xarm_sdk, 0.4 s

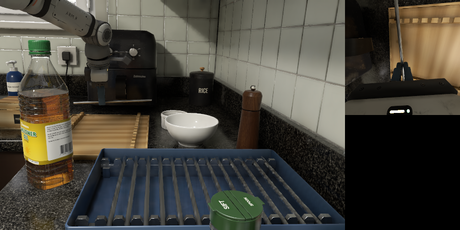R 408 719 992, 0 30 -95, 11 -95 -30, 7. Base. Camera 548 -226 1199, 10 96 -26, 100 -9 3
arm.set_servo_cartesian([407.9, 719.1, 991.6, -162.6, -1.6, 5.9])
arm.set_gripper_position(55)
base.move(0.0, 0.0, 0.0)

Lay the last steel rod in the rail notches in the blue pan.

arm.set_servo_cartesian([450.3, 592.3, 1008.5, -171.8, -1.3, 27.8])
arm.set_gripper_position(1)
